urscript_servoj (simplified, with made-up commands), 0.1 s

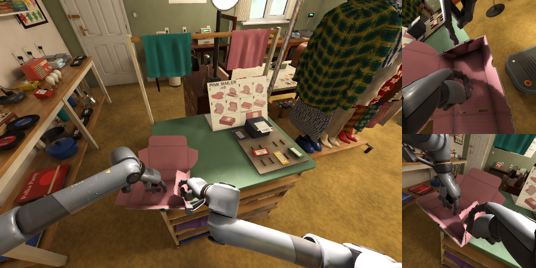R joints 9 39 -60 134 2 -66 71, 379 21 891, -8 36 -93, 98 21 0, 0, tips 35 77 95, 30 110 120, 6 40 65, -13 38 60. L joints 27 59 -50 117 63 -68 -17, 455 181 834, -11 31 -94, -30 89 33, 0, tips 35 -77 94, 29 -110 121, 6 -40 65, -13 -38 60. Torso joints 694. Base. Head -6 43. Camera 129 -8 1454, 73 -7 -68, -10 -100 0
right: servoj([0.1485, 0.6875, -1.0437, 2.3345, 0.0424, -1.1486, 1.2312])
right: rq_move(255)
right: set_thumb([0.035, 0.077, 0.095])
right: set_index([0.030, 0.110, 0.120])
right: set_middle([0.006, 0.040, 0.065])
right: set_ring([-0.013, 0.038, 0.060])
left: servoj([0.4783, 1.0382, -0.8806, 2.0456, 1.1022, -1.1783, -0.2885])
left: rq_move(255)
left: set_thumb([0.035, -0.077, 0.094])
left: set_index([0.029, -0.110, 0.121])
left: set_middle([0.006, -0.040, 0.065])
left: set_ring([-0.013, -0.038, 0.060])
set_torso([0.694])
set_base([0.000, 0.000, 0.0000])
set_head([-0.0988, 0.7502])

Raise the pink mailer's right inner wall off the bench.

right: servoj([0.3517, 0.5646, -1.0513, 2.2324, 0.2723, -1.4284, 1.1727])
right: set_thumb([0.035, 0.077, 0.094])
right: set_index([0.030, 0.111, 0.120])
left: servoj([0.4957, 1.0115, -0.9165, 2.0174, 1.0749, -1.2104, -0.2737])
left: set_thumb([0.035, -0.077, 0.095])
left: set_index([0.030, -0.116, 0.118])
set_base([0.000, 0.000, 0.0001])
set_head([-0.0967, 0.7503])
